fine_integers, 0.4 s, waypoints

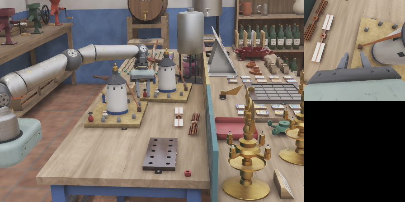R 562 407 89, 11 -55 -83, -96 -28 6, 36. Base. Camera 795 -1416 647, -10 95 -31, 99 10 -3
56176,40712,8862,21494,-15840,6069,3641,0,0,0

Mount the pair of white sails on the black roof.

59884,42531,10514,25059,-10595,6603,3605,-10,3,1
